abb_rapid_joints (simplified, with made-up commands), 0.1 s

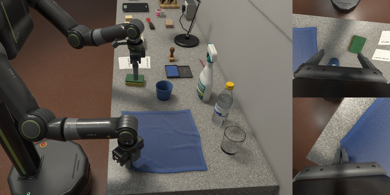R joints 29 31 64 29 -95 40, 560 -443 925, 0 0 -100, 72 70 0, 4. L joints 52 -18 62 -7 -112 23, 599 -15 1051, 0 0 -100, 0 100 0, 110. Torso joints 871. Camera 574 -953 1716, 6 74 -67, 100 -7 2
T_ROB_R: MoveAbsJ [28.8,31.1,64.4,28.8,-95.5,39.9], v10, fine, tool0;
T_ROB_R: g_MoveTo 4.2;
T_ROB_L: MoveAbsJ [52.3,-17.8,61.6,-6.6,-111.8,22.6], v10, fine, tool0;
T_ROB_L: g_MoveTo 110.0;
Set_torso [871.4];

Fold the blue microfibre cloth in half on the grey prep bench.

T_ROB_R: MoveAbsJ [28.7,31.1,64.6,28.9,-95.8,39.0], v40, fine, tool0;
T_ROB_R: g_MoveTo 3.0;
T_ROB_L: MoveAbsJ [52.5,-17.8,61.3,-6.5,-111.8,22.7], v20, fine, tool0;
